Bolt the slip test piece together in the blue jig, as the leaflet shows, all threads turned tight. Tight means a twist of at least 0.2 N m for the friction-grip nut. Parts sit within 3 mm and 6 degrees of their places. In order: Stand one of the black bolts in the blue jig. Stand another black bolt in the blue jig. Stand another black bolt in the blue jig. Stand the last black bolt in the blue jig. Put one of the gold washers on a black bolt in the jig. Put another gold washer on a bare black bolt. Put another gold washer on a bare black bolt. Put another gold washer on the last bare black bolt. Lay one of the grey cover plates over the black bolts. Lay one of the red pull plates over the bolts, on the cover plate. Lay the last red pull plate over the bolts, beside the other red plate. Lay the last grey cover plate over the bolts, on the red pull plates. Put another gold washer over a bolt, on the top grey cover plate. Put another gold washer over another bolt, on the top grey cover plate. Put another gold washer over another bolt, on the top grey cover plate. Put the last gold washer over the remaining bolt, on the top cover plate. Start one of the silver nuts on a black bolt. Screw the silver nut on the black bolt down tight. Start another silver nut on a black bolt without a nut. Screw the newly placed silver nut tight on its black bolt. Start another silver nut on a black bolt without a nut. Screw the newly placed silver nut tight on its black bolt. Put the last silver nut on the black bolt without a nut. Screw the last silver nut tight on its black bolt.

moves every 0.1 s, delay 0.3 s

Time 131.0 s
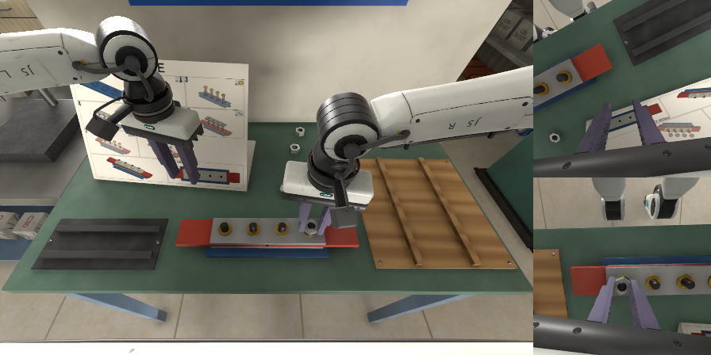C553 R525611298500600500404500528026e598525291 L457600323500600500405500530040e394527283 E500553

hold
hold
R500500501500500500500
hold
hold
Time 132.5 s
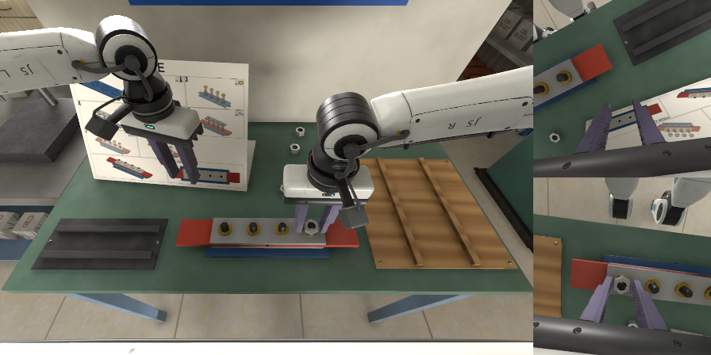C553 R525611298500600500400500491038e598525291 L457600323500600500405500530040e394527283 E500553

R500500500500441500500
R500500500500441500500
R500500500500442500500e500498500
R500500500500442500500
R500500500500442500500
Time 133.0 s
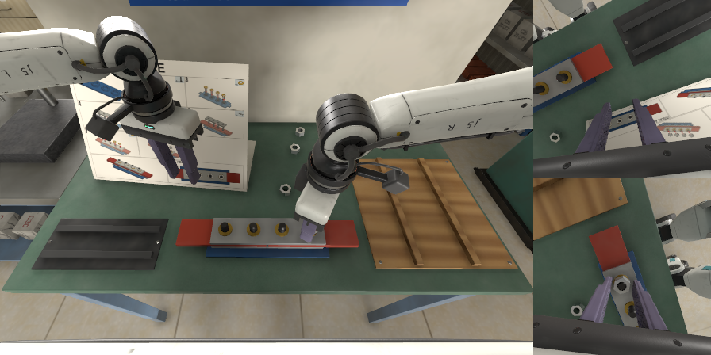C553 R525611298500600500452500412038e598526291 L457600323500600500405500530040e394527283 E500553

R500500500500442500500
R500500500500442500500
R500500500500442500500e498496500
R500500500500442500500
R500500500500442500500
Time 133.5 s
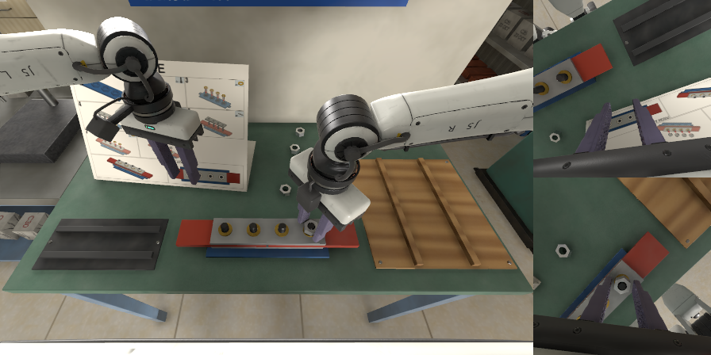C553 R525611298500600500556500417038e598526291 L457601323500600500405500530040e394527283 E500553

R500500500500442499500
R501500501500442499500
R500500500500441500500e499497500
R500500500500441500500
R500500500500446500462
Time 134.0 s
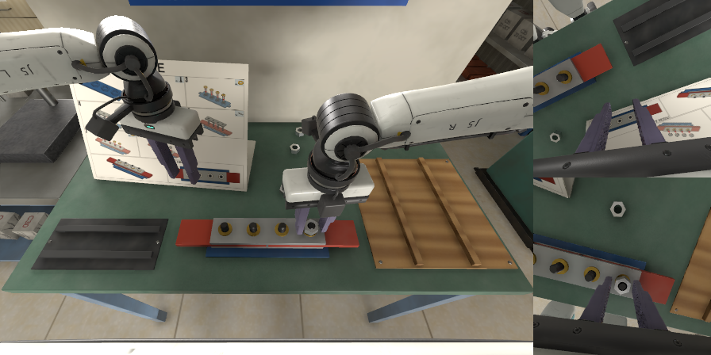C553 R525611298500600500599500511038e597525291 L457600323500600500405500530040e394527283 E500553

R500500500500466500500
hold
hold
hold
hold
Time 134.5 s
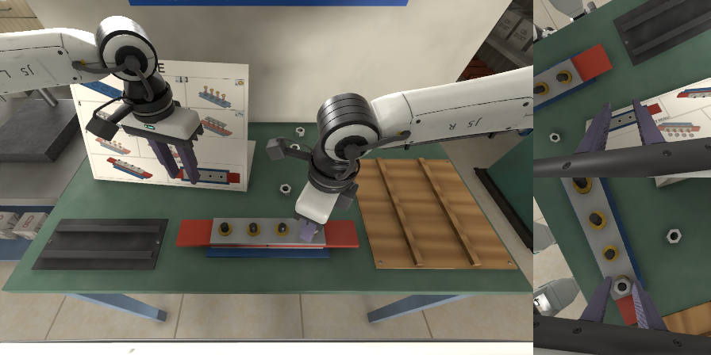C553 R525611298500600500548500588035e598525291 L457600323500600500405500530040e394527283 E500553

R500500500500504500500
R500500500500524500500
R500500500500546500500
R500500500500556500500e500499500
R500500500500558500500
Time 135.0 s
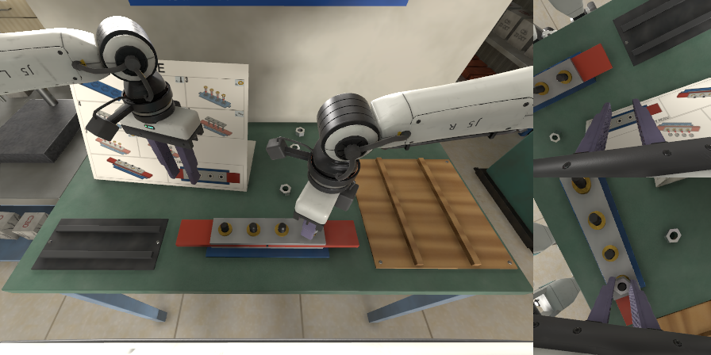C553 R525611298500600500554500584026e598525291 L457600323500600500405500530040e394527283 E500553

R500500500500558500500
R500500500500558500500e500498500
R500500500500558500500
R500500500500558500500
R500500500500559500500
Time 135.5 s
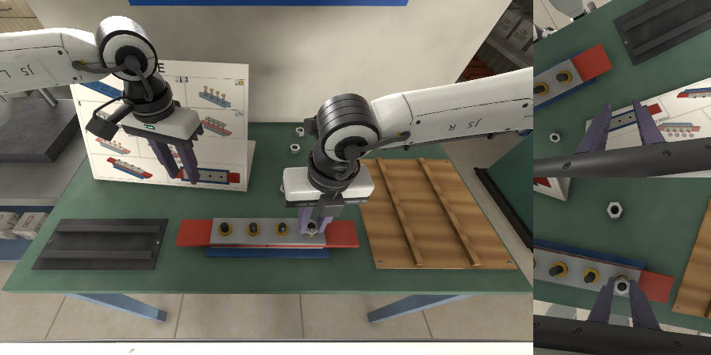C553 R525611298500600500600500496026e598525291 L457600323500600500405500530040e394527283 E500553

R499500500500559500500
R499500500500558500500e501498500
R499500500500558500500
R499500500500558500500
R499500500500558501500
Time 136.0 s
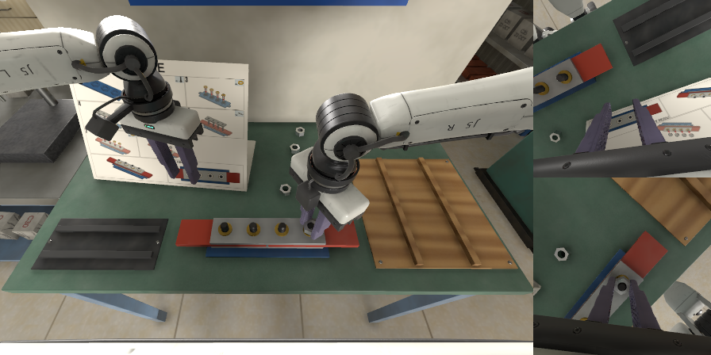C553 R525611298500600500542500409026e597526291 L457600323500600500405500530040e394527283 E500553

R499500500500558501500e502498499
R499500500500559500500
R499500500500559500500
R499500500500558501500
R500500500500558501500
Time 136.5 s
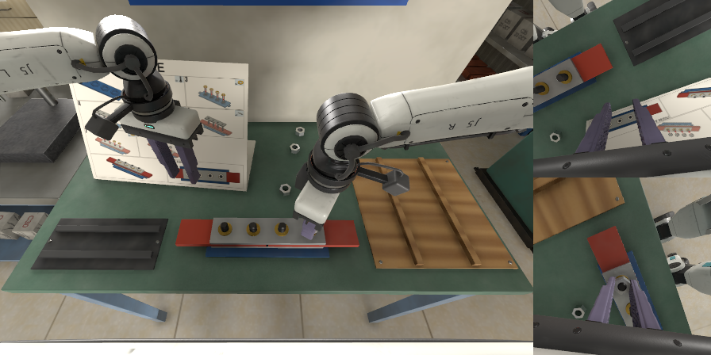C553 R525611298500600500439500420026e597525291 L457600323500600500405500530040e394526283 E500553

R499500500500558500500e501498500
R499500500500558500500
R500500500500559500500
R500500500500559500500
R500500500500554500512
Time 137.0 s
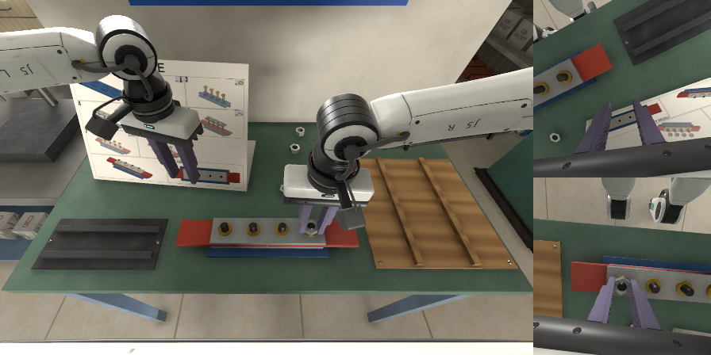C553 R525611298500600500400500506026e598526291 L457600323500600500405500530040e394527283 E500553

R500500500500534500500
hold
R500500500500502500500
hold
hold
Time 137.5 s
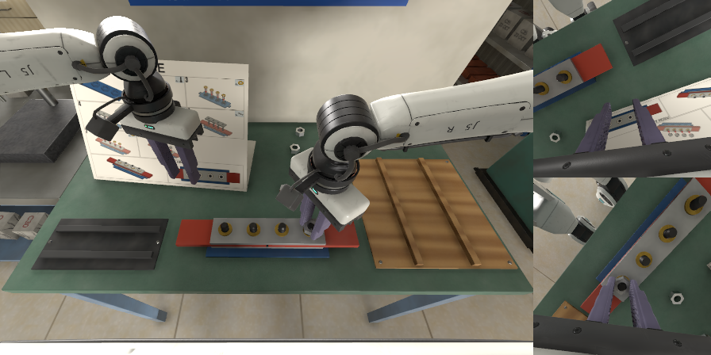C553 R525612298500600500448500585026e598527291 L457600323500600500405500530040e394527283 E500553

R500500500500496500500
R500500500500476500500e499496500
R500500500500454500500
R500500500500443500500
R500500500500442500500
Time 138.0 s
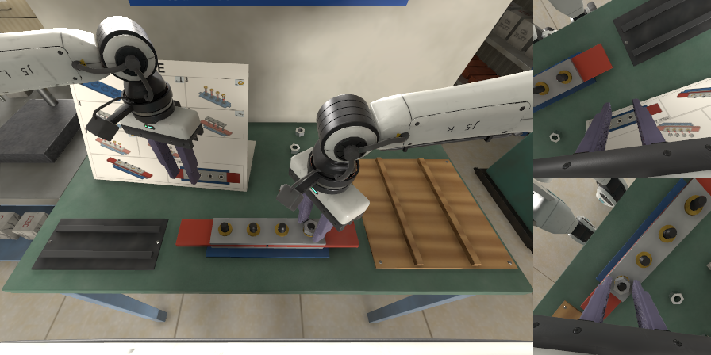C553 R525612298500600500446500584038e598527291 L457600323500600500405500530040e394527283 E500553

R500500500500442500500e501499500
R500500500500442500500
R500500500500442500500
R500500500500442500500e500498500
R500500501500441500500
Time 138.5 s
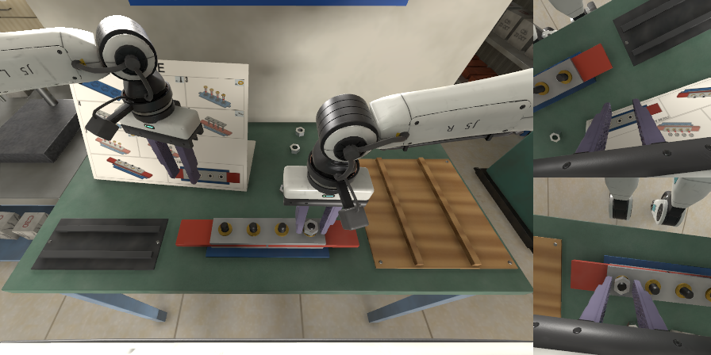C553 R525612298500600500400500491038e598526291 L457600323500600500405500530040e394527283 E500553

R500500500500441500500
R500500500500442500500e499498500
R500500500500442500500
R500500500500442500500
R500500500499442500500
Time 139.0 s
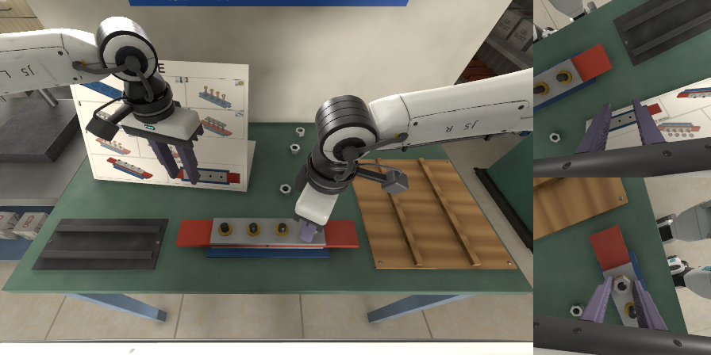C553 R525612298500600500462500407038e597526291 L457601323500600500405500530040e394527283 E500553

R500500500499442500500e500498500
R500500500500442500500
R500500500500442500500
R500500500500442500500
R500500500500442500500e500498500
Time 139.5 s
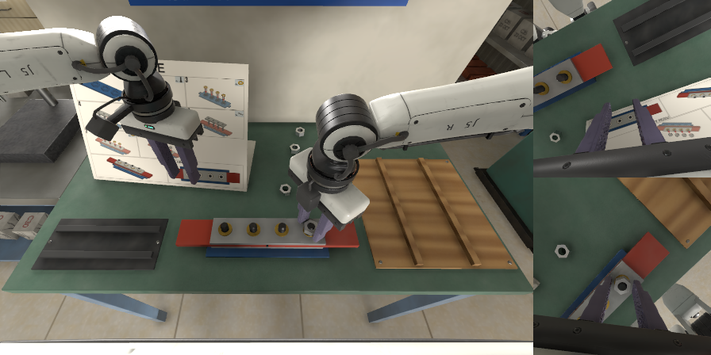C553 R525611298500600500564500423038e597525291 L457600323500600500405500530040e394527283 E500553

R500500500500441500500
R500500500500441500500
R500501500500442500500
R500500500500442500500e499498500
R500500500500446500462
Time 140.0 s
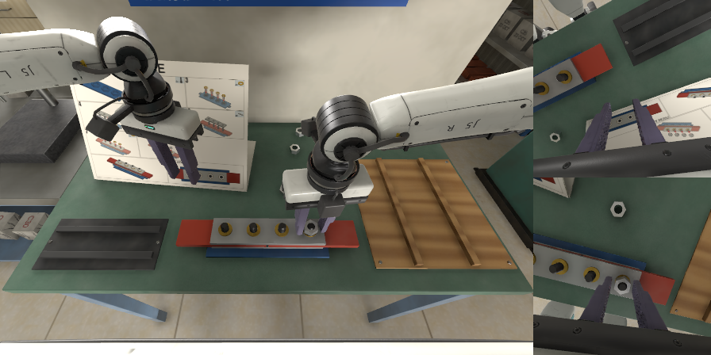C553 R525612298500600500598500522038e597525291 L457601323500600500405500530040e394527283 E500553

R500500500500466500500
R500500500500488500500
hold
hold
hold
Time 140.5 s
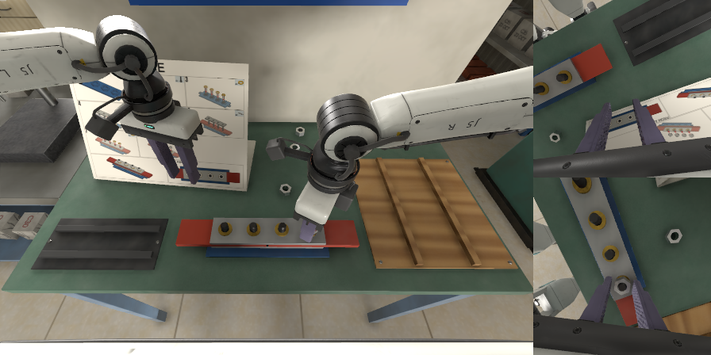C553 R525611298500600500548500588031e598525291 L457600323500600500405500530040e394527283 E500553

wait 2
R500500500500524500500
R500500500500548500500
R500500500500557500500e500498500
R500500500500558500500
R500500500500559500500
R500500499500558500500
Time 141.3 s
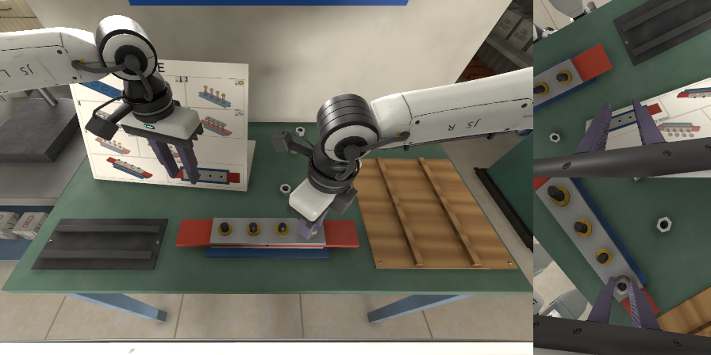C553 R525611298500600500568500573026e598526291 L457600323500600500405500530040e394527283 E500553

R500500499500558500500e500499500
R500500499499558500500
R500500500499558500500
R500500500500559500500
R499500499500559500500e500497500
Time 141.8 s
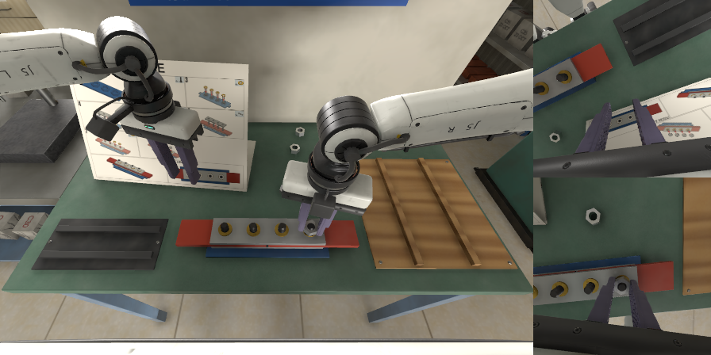C553 R525612298500600501593500464026e598526291 L457601323500600500405500530040e394527283 E500553

R499500500500558500500
R499500500500558500500
R499500500500558501500
R499500500500558501500
R499500500500559500500e499499501
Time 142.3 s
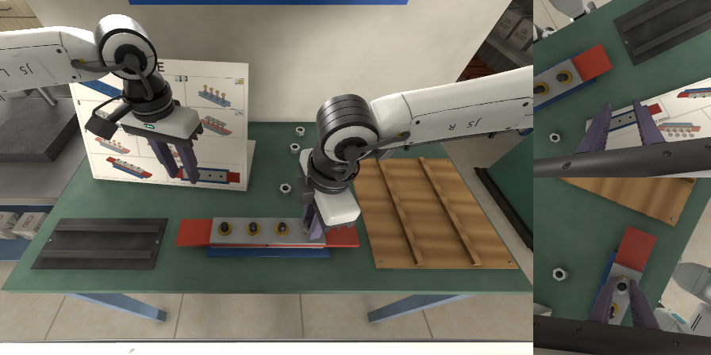C553 R525611298500600500511500401026e597525291 L457600323500600500405500530040e394526283 E500553

R499500500500559500500
R499500500500558501500
R500500501500558501500e500499499
R500500501500558500500
R500500501500558500500
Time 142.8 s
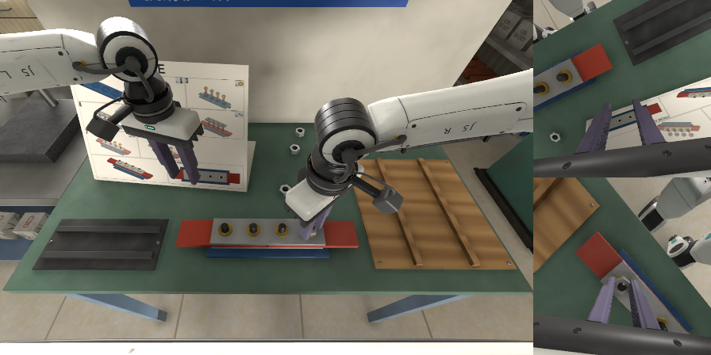C553 R525612298501600500423501436026e597526291 L457601323500600500405500530040e394527283 E500553

R500500500501559500500
R500500500501559500500
R500500501500554500512
R500500501500534500500
hold
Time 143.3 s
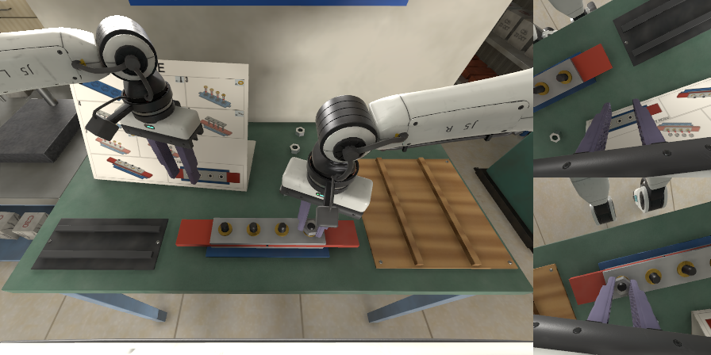C553 R525612298500600500412500548026e597526291 L457600323500600500405500530040e394527283 E500553

R500500500501502500500
hold
hold
R500500500500496500500e500496500
R500500500500475500500e499495500
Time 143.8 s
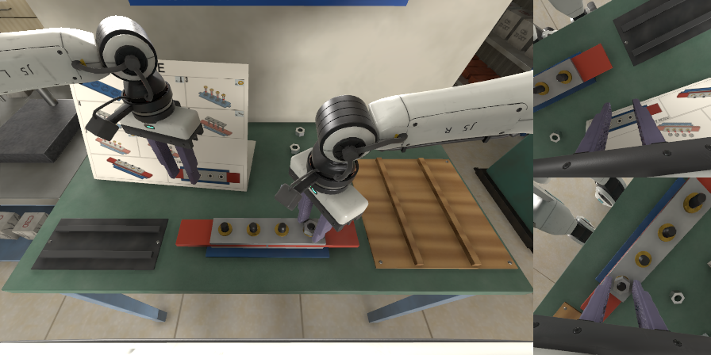C553 R525612298500600500448500586038e598527291 L457600323500600500405500530040e394527283 E500553

R500500500500454500500
R500500500500444500500
R500500500500442500500
R500500500500442500500
R500500500500442500500e499497500
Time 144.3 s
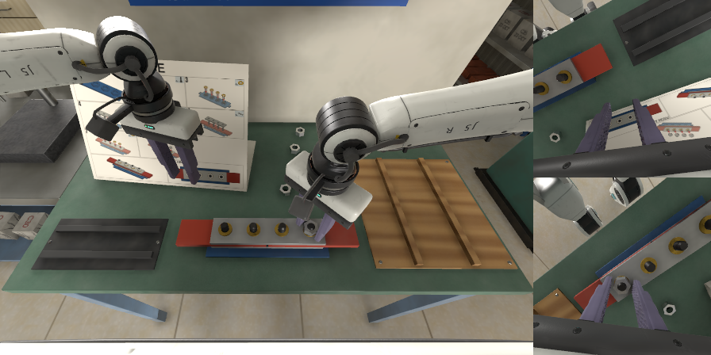C553 R525612298500600500429500570038e598526291 L457600323500600500405500530040e394527283 E500553

R500500500500442500500
R500500500500441500500
R500500500500441500500
R500500500500442500500e500498500
R500500500500442500500
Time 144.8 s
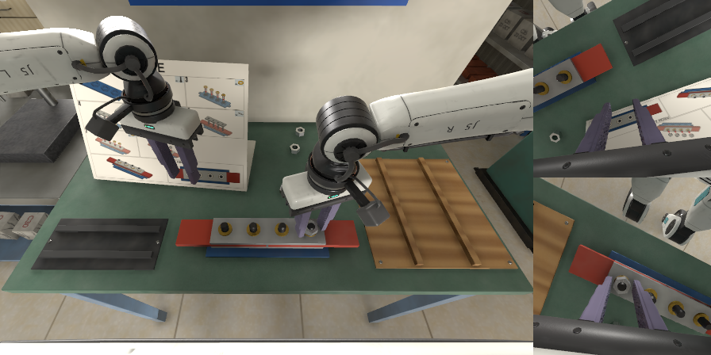C553 R525612298500600500408500460038e598526291 L457600323500600500405500530040e394527283 E500553

R500500500500442500500
R500500500500442500500
R500500500500442500500e500499500
R500500500500442500500
R500500500500442500500
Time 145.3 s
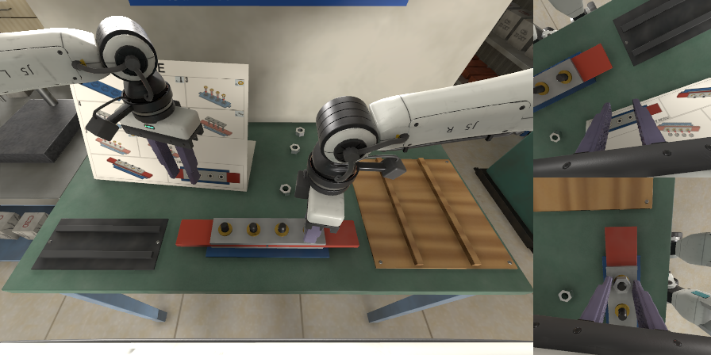C553 R525612298500600500494500400038e598526291 L457600323500600500405500530040e394527283 E500553

R500500500500442500500e499497500
R500500500500442500500
R500500500500441499500
R500500500500441500500
R500500500500442500500
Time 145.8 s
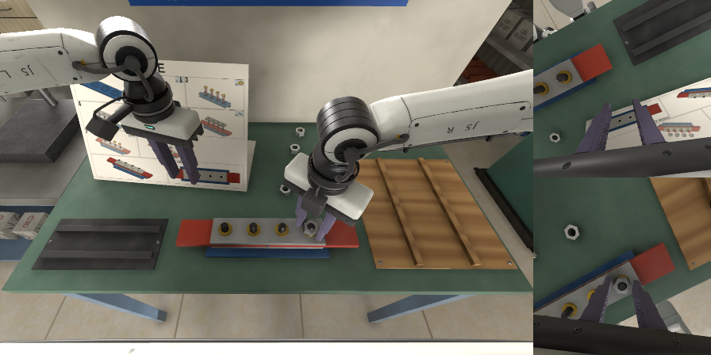C553 R525612298500600500585500448038e598526291 L457600323500600500405500530040e394527283 E500553

R501500500500442500500e499497500
R500500500500442500500
R500500500500446500462
R500500500500466500500
R500500500500488500500
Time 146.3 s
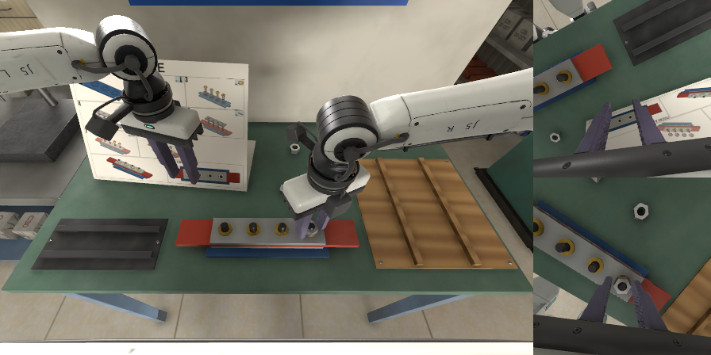C553 R525612298500600500585500552038e597525291 L457600323500600500405500530040e394527283 E500553

hold
hold
R500500500
R500500500500504500500
R500500500500523500500
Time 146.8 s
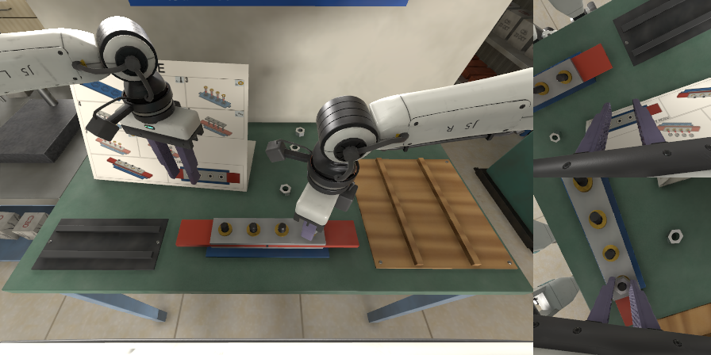C553 R525612298500600500548500588026e597526291 L457601323500600500405500530040e394527283 E500553

R500500500500544500500e499498500
R500500500500554500500
R500500500500556500500
R500500500500556500500
R500500500500556500500e500499500
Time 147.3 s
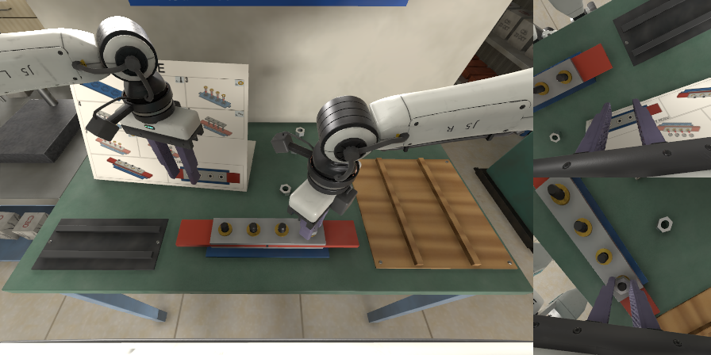C553 R525612298500600500575501567026e597525291 L457601323500600500405500530040e394527283 E500553

R500500500500557500500
R500500500500557500500
R500500500500556500500
R500500500500556500500e500499500
R500500500500556500500
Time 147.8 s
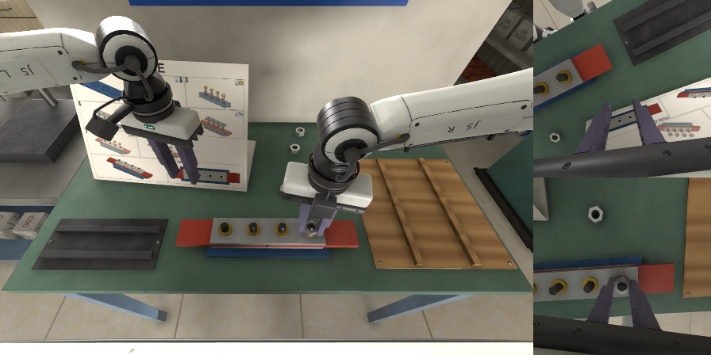C553 R525612298500600500598500479026e598526291 L457600323500600500405500530040e394527283 E500553

R500500500500556500500
R500500500500556500500e500499500
R500500500499557500500
R500500500500557500500
R500500500500556500500
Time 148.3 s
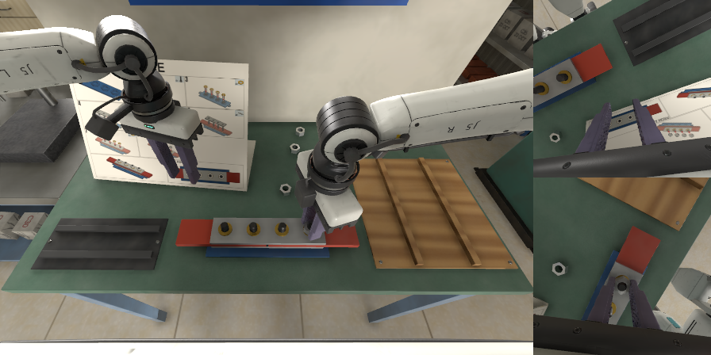C553 R525612298500600500520500402026e598526291 L457600323500600500405500530040e394527283 E500553

R500500500500556500500
R500500500500556500500e501498500
R500500500500556500500
R500500500500557500500
R500500500500557500500
